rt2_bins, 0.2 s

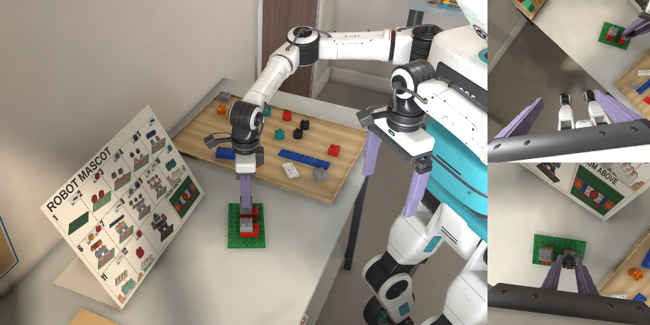R 552 -243 70, -1 0 -100, -41 -91 0, 30. L 368 60 277, 0 0 -100, 0 -100 0, 128. Base. Camera 977 673 1001, -32 -71 -63, -91 42 0

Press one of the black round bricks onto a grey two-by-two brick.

0 128 128 128 128 128 128 255 128 128 128 128 128 128 0 128 128 128
